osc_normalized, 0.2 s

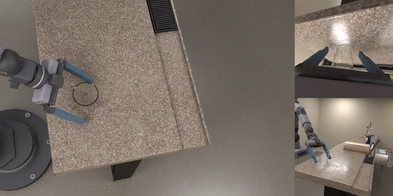R 461 -144 1097, 66 -24 -72, 34 94 0, 128. Camera 460 -510 2146, 18 30 -94, 97 -21 12

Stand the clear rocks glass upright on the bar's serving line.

[-0.047, 0.014, 0.074, 0.029, 0.069, 0.001, -1.00]
